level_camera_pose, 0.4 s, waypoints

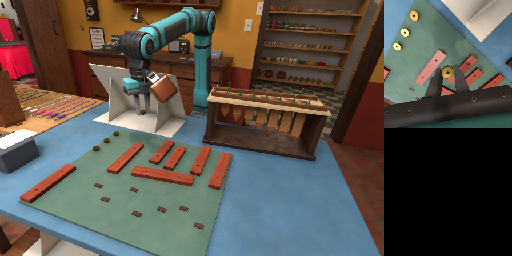R -167 310 706, 0 100 0, 82 0 57, 24. Base. Camera 1248, 2 47 88, 100 -4 0
R458578427500600500582500557024 B500500500

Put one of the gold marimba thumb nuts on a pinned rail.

R490563443500600500546500589018
